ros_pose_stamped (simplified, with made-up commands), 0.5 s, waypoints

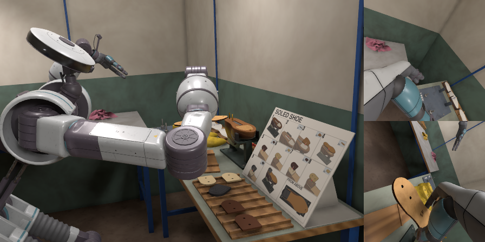R 682 107 203, 46 20 -87, -40 92 -1, 38, tips 21 18 153, 22 98 154, 9 55 79. L 359 663 395, 77 -28 -58, -11 -94 31, 119, tips 21 14 152, 30 -130 154, 6 -130 154. Base. Camera 383 -1265 531, 15 96 -23, 98 -17 -6
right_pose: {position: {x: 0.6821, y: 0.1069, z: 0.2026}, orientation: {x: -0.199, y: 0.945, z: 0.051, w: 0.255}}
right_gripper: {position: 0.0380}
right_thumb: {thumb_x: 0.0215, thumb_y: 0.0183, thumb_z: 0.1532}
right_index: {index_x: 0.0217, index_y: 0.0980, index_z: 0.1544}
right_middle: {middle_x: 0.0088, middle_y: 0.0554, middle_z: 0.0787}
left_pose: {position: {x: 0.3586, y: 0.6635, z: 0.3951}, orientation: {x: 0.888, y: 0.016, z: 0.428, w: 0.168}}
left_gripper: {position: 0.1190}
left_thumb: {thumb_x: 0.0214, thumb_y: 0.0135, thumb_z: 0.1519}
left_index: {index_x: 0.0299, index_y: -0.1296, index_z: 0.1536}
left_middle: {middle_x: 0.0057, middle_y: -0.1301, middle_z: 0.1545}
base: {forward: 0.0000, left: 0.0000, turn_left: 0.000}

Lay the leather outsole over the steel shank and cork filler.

right_pose: {position: {x: 0.6942, y: 0.1058, z: 0.2516}, orientation: {x: -0.011, y: 0.965, z: 0.003, w: 0.263}}
right_gripper: {position: 0.0228}
right_thumb: {thumb_x: 0.0228, thumb_y: 0.0434, thumb_z: 0.1491}
right_index: {index_x: 0.0246, index_y: 0.0732, index_z: 0.1504}
right_middle: {middle_x: 0.0088, middle_y: 0.0555, middle_z: 0.0787}
left_pose: {position: {x: 0.3585, y: 0.6635, z: 0.3955}, orientation: {x: 0.888, y: 0.016, z: 0.428, w: 0.167}}
base: {forward: 0.0001, left: -0.0001, turn_left: 0.000}
